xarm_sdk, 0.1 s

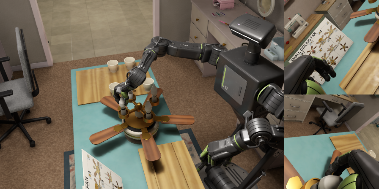R 579 -227 273, 0 1 -100, 39 -92 -1, 25, tips 12 25 124, 24 65 125, 6 65 125, -10 43 56, -22 42 51. L 432 346 368, 0 -1 -100, -82 57 -1, 48, tips 15 -15 124, 24 -78 125, 6 -79 126, -9 -40 66, -22 -39 60. Base. Camera 916 842 1220, -30 -72 -63, -91 41 -4
right.set_servo_cartesian([578.9, -227.5, 272.7, -179.6, -0.4, 23.1])
right.set_gripper_position(225)
right.move_thumb(12.3, 24.8, 124.4)
right.move_index(24.1, 65.3, 125.0)
right.move_middle(6.4, 65.2, 125.1)
right.move_ring(-10.1, 43.2, 55.9)
right.move_little(-21.8, 41.8, 51.2)
left.set_servo_cartesian([432.5, 346.4, 367.9, -179.7, -0.2, -124.7])
left.set_gripper_position(429)
left.move_thumb(14.9, -15.1, 123.8)
left.move_index(24.1, -78.4, 125.5)
left.move_middle(6.1, -78.7, 125.6)
left.move_ring(-9.5, -39.7, 66.1)
left.move_little(-21.7, -38.6, 59.6)
base.move(0.0, 0.0, 0.0)

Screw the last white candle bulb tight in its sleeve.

right.set_servo_cartesian([578.9, -228.8, 271.6, -179.9, 0.2, -3.9])
right.set_gripper_position(94)
right.move_thumb(17.9, 46.9, 117.9)
right.move_index(22.8, 58.5, 123.0)
right.move_middle(6.0, 55.4, 122.0)
right.move_ring(-10.3, 42.7, 56.0)
right.move_little(-21.2, 41.0, 51.6)
left.set_servo_cartesian([432.9, 346.0, 367.7, -179.7, -0.3, -124.7])
left.set_gripper_position(430)
left.move_thumb(14.7, -14.3, 123.9)
left.move_index(24.2, -78.2, 125.5)
left.move_middle(6.1, -79.3, 125.6)
left.move_little(-21.4, -38.9, 58.8)
base.move(-0.1, -0.1, 0.0)
